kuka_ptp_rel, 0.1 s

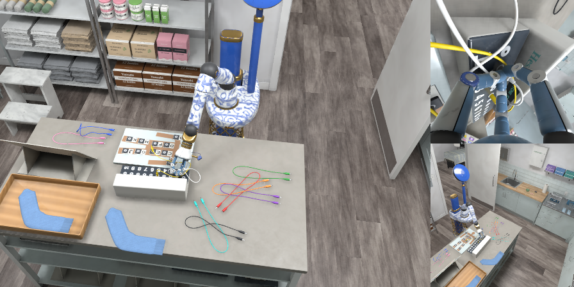R joints 21 38 1 108 -8 -12 7, 654 -210 68, 69 -22 -69, 65 -24 73, 0, tips 0 -1 141, 10 3 145, -10 4 145. Torso joints 531. Base. Camera 1872 105 1796, -64 -6 -76, -11 99 1

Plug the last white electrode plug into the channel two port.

PTP_REL {A1 -0.05, A2 -0.29, A3 -0.03, A4 0.10, A5 0.04, A6 -0.21, A7 0.00}
GRIP(25.0)
